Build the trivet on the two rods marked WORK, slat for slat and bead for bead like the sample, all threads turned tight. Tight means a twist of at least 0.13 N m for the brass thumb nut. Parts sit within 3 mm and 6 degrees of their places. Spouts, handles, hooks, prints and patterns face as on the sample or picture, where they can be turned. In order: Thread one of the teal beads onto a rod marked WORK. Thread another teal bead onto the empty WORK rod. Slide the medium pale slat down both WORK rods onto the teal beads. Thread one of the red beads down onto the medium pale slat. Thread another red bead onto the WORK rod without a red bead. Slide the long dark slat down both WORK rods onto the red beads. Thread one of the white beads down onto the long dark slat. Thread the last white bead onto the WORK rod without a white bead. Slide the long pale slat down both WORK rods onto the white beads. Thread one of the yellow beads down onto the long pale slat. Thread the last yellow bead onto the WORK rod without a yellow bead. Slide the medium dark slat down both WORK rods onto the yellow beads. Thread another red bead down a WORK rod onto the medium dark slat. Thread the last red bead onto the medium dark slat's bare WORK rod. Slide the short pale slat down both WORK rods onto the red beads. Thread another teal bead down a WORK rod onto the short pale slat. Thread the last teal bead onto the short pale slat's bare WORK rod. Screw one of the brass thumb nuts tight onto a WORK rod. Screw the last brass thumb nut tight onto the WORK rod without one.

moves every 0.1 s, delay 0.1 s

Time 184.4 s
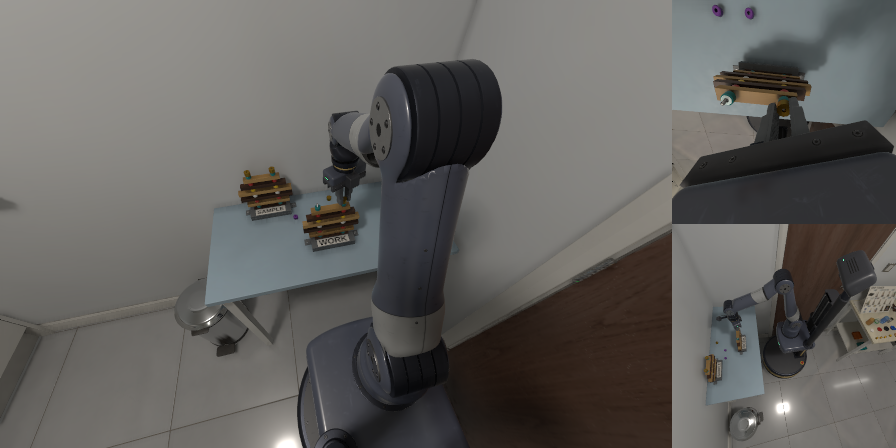C551 R506630377500600500586500552017e523528307 E486553

hold
hold
R501500500500477500521
R501500500500453500500
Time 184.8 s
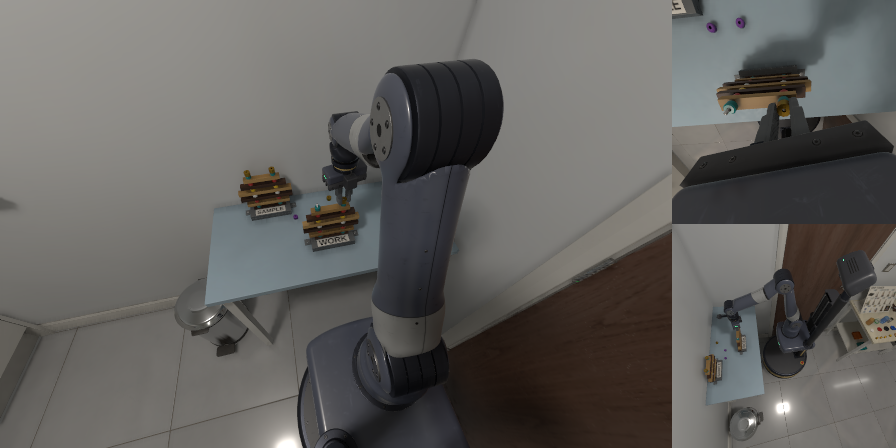C551 R505630377500600501588500547018e522528307 E486553

R500499500500446500500
R500499500500445500500
R500500500500445500500
R501500499500445500500
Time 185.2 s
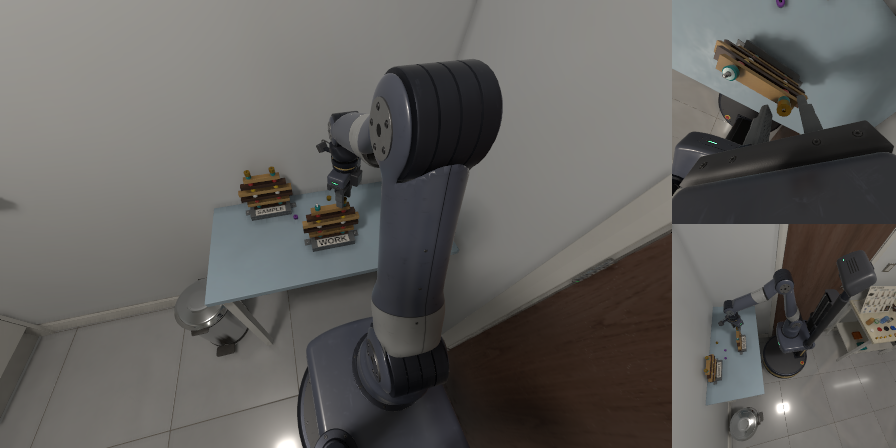C551 R505630377500600501526499596038e522528307 E486553

R501499499500445500500
R501499500500445501500
R500499500500445501500
R500500499500445500500
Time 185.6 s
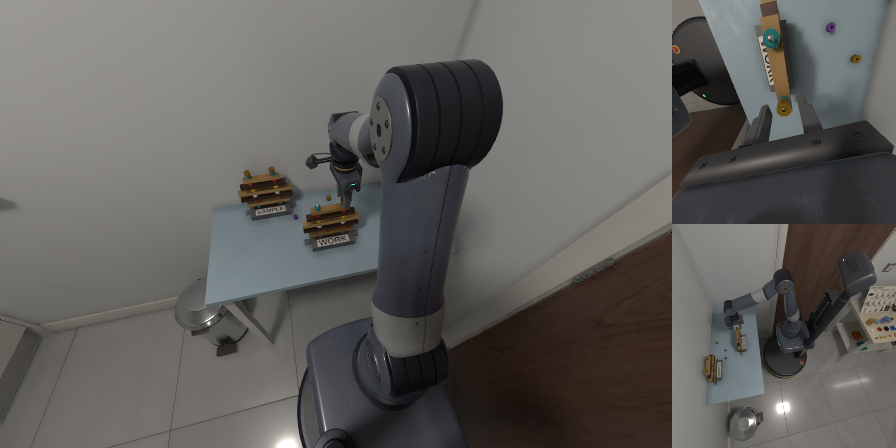C551 R506630377500600501455499589038e523528307 E486553

R500500499500444500500
R501500500500445500500
R501499500500445500500
R501499499500444500500
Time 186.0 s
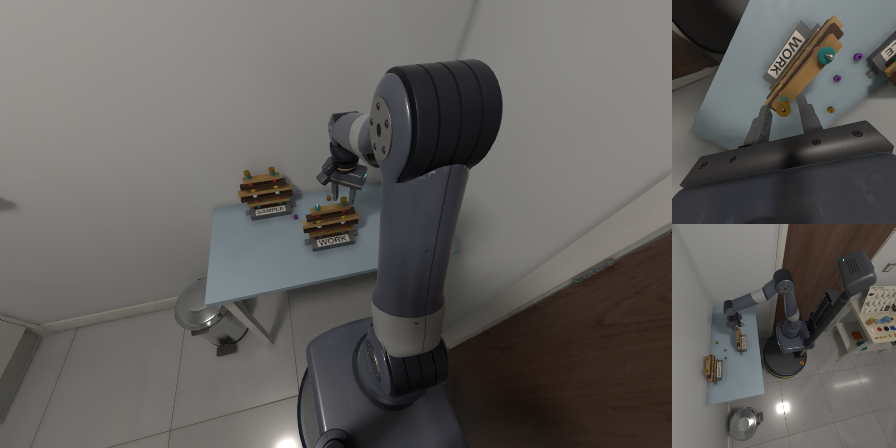C551 R505630377500600501404499527038e523528307 E486553

R500500499500445500500
R500500500500445500500
R501499500500445500500
R501499499500445500500
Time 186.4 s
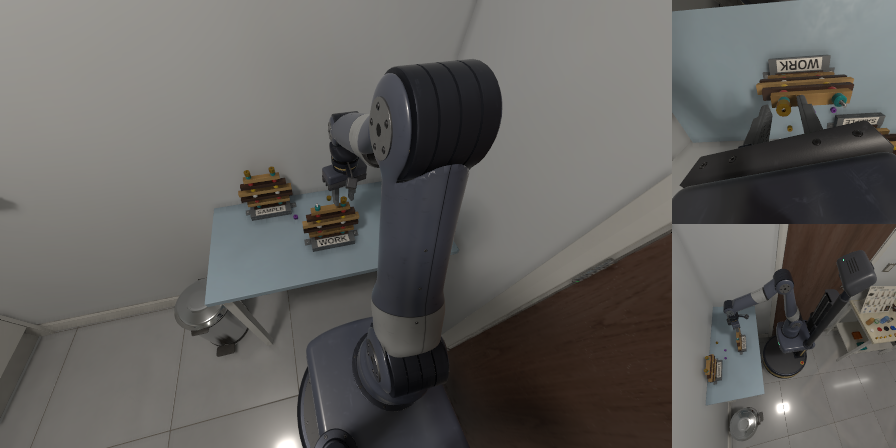C551 R505630377500600501416500446038e522528307 E486553

R501500499500444500500
R500500500500445500500
R500500500500445500500
R501499499500445500500
